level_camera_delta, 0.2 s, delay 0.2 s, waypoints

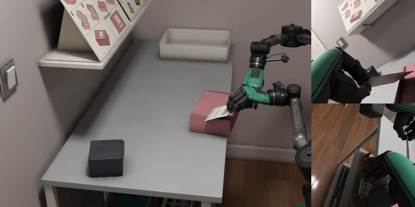R 381 826 1608, -2 100 1, -34 0 -94, 30, tips 15 24 124, 21 69 126, 4 69 126, -12 70 121, -27 72 110. L 259 766 1457, -74 67 0, 67 74 0, 0, tips 15 -37 122, 21 -51 124, 4 -53 124, -13 -50 121, -28 -52 109. Base. Camera 1706, -1 45 89, 100 2 0

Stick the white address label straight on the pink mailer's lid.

R488538502500499500501t500501501i500501499m500500500r500499500l500500500 L492473495500500516499t501494499i499503499m500502500r500501500l500502500 B501500500
